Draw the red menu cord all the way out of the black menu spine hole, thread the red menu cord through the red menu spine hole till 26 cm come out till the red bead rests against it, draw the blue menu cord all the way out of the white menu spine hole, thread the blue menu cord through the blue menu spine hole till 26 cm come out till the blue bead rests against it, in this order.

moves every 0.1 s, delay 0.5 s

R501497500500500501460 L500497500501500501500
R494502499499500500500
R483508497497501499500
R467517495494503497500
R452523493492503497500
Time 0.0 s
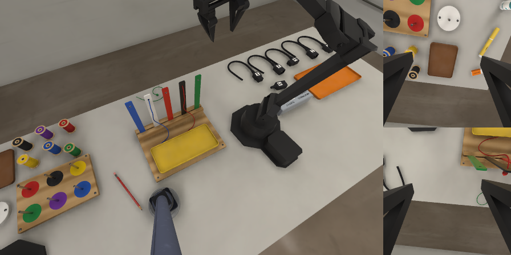C561 R520575362501600500417501444066 L341586262500600499417500444066

R442528491490504496500
R438530491489504496500
R442529491489504496500
R451524492491503497500
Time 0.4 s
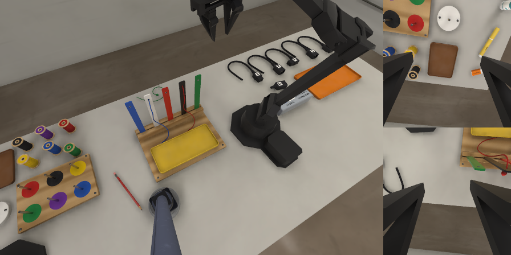C561 R516577362503600497416501445035 L341586262500600499417500444066

R465515494494502499500
hold
hold
hold
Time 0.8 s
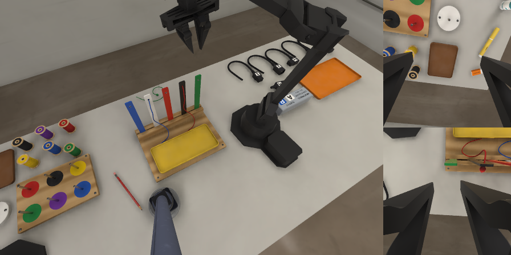C561 R498588359510598484414501450026 L341586262500600499417500444066

R496495499
hold
hold
R499500497500501502500
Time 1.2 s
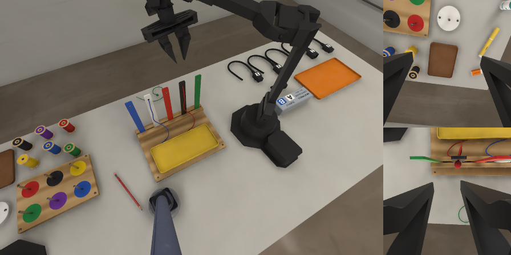C561 R490593358513597479413501451026 L341586262500600499417500444066

R500507494500502503500
R500520490500503503500
R500531487500504504500
R500535486500504505500
R501534486500504504500
R502527488
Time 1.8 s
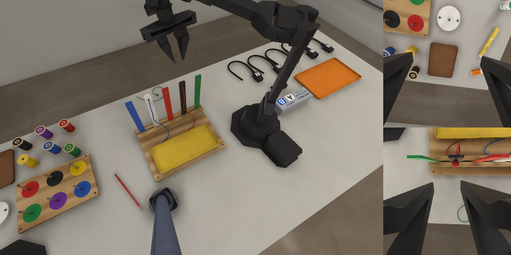C561 R490594358512597479412501452026 L341586262500600499417500444066

R503518489
R503508492
hold
R502496497
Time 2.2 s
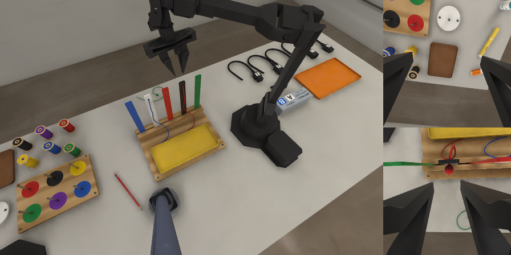C561 R489607354510597478410499456026 L341586262500600499417500444066

R501494498
hold
hold
R500493498500500503483
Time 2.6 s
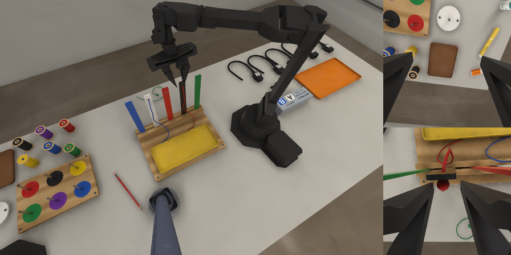C561 R490613352510597477410499457026 L341586262500600499417500444066

hold
hold
hold
R501493499500500503496
hold
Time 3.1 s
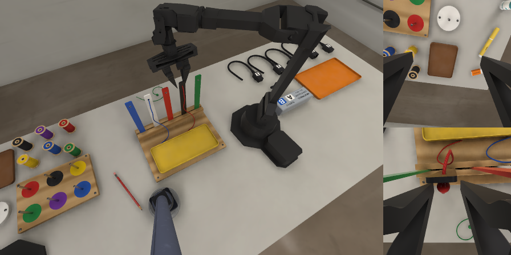C561 R490613352510597477410499457019 L341586262500600499417500444066

hold
hold
R495493509
R489495521501500503500
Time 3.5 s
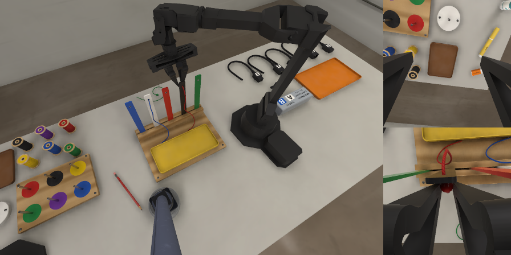C561 R490613352510597477410499457010 L341586262500600499417500444066

R481501536501501504500
R475510547502501504500
R473521550502502504500
R472530549503502505500
R474536546
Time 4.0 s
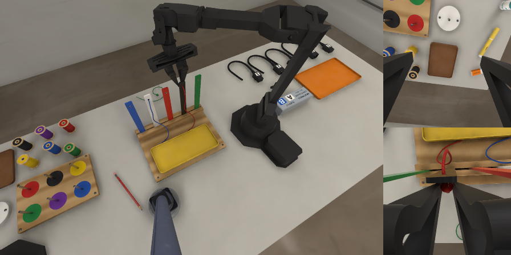C561 R488613354509597477410498457010 L341586262500600499417500444066

R475539544503501505500
R479544539
R483550534
R487554524
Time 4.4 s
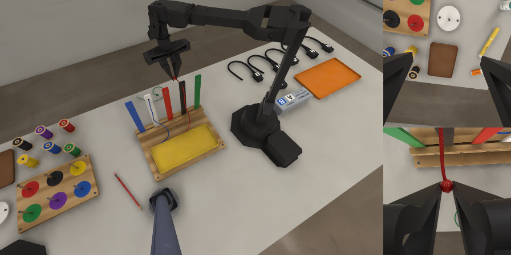C561 R481622369506597478409496458010 L341586262500600499417500444066

R492556514501502501500
R497552503
R499545497
R500535494
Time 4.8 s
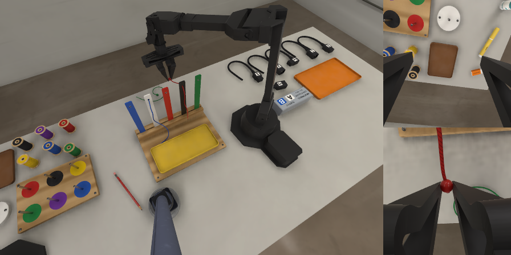C561 R475635380504598479409495458010 L341586262500600499417500444066

R500527493
R500522493
R501519495
R500512496
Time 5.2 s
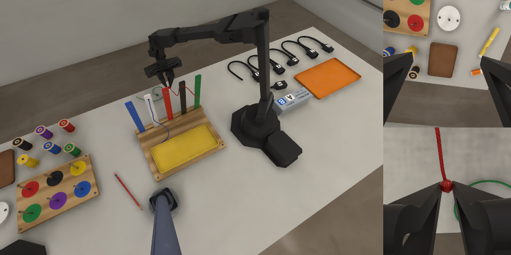C561 R474654382504598480409495460010 L341586262500600499417500444066

hold
hold
hold
hold
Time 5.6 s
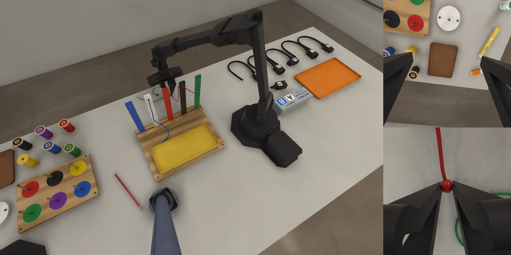C561 R475662381503598480409495460010 L341586262500600499417500444066

hold
R498499499500499501512
hold
hold
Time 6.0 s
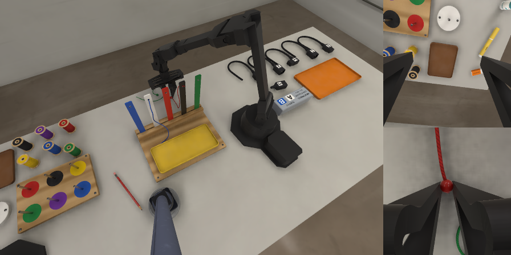C561 R475663381503598480409495460010 L341586262500600499417500444066

hold
R498497499
R496486501501500502500
R494470505500500503500
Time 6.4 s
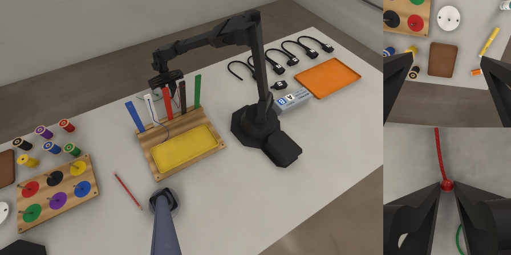C561 R475664380504598480409495459021 L341586262500600499417500444066

R493451506
R492433507499501504500
R495425500498501504500
R501424490497500503500
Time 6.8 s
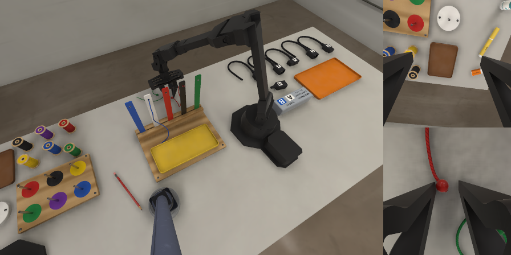C561 R475663380504598480409495459022 L341586262500600499417500444066

R506426480497499502500
R510428474497498502500
R512429469497498502500
R514431468497498502500
